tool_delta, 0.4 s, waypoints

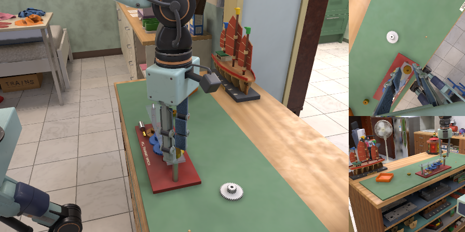R -6 353 470, 0 100 0, -48 -1 -88, 38. Base. Camera 465, -1 51 86, 100 2 0

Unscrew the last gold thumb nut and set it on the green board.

R500500500500500601499 B500500500
